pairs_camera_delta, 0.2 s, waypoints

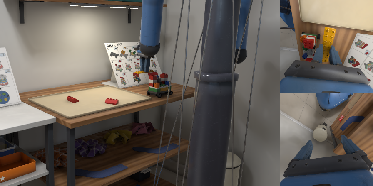R 442 -105 1920, -4 97 24, -100 -4 -2, 94. L 28 -137 1935, -5 97 25, -67 -22 71, 24. Base. Camera 487, 4 -97 -25

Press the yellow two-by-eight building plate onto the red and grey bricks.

R: position x=+0 y=+0 z=+0 | L: position x=+50 y=-2 z=-5 rotation rx=-0.1 ry=-1.6 rz=-0.9 grip=-24
